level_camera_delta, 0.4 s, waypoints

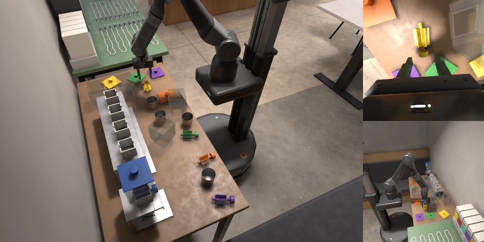R -225 844 1073, -1 100 -1, -98 -1 -18, 54. Base. Camera 912, -1 76 65, 100 1 0

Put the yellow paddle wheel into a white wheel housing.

R501548497500500500500 B500500500
